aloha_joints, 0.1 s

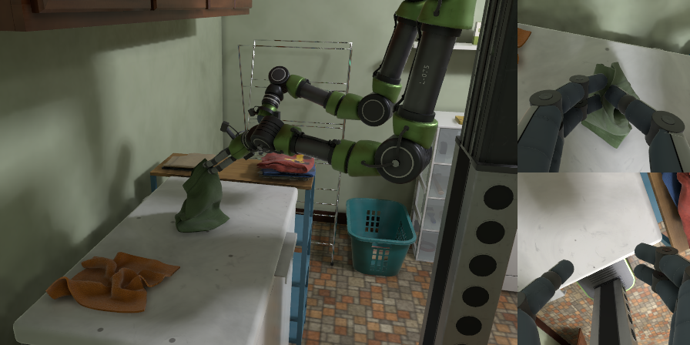R joints 17 6 100 40 -98 105, 508 -276 1032, -1 0 -100, -39 -92 0, 60, tips 0 -39 145, 12 38 146, -12 38 147. L joints -21 0 95 37 -37 78, 620 14 1057, 80 1 -60, 6 -100 7, 0, tips 0 9 146, 12 -5 147, -12 -5 147. Torso joints 828. Base. Camera 238 1150 1496, 19 -91 -36, -98 -21 2
[-0.368, -0.005, 1.659, 0.645, -0.638, 1.357, 0.00, 0.000, 0.009, 0.146, 0.012, -0.005, 0.147, -0.012, -0.005, 0.147, 0.293, 0.106, 1.737, 0.705, -1.714, 1.830, 0.47, 0.000, -0.039, 0.145, 0.012, 0.038, 0.146, -0.012, 0.038, 0.147, 0.828, 0.000, 0.000, 0.000]

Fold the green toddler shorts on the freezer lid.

[-0.400, -0.072, 1.632, 0.700, -0.535, 1.279, 0.00, 0.000, -0.013, 0.134, 0.012, 0.013, 0.137, -0.012, 0.012, 0.138, 0.293, 0.106, 1.737, 0.705, -1.714, 1.830, 0.47, 0.000, -0.039, 0.145, 0.012, 0.038, 0.146, -0.012, 0.037, 0.146, 0.828, 0.000, 0.000, 0.000]
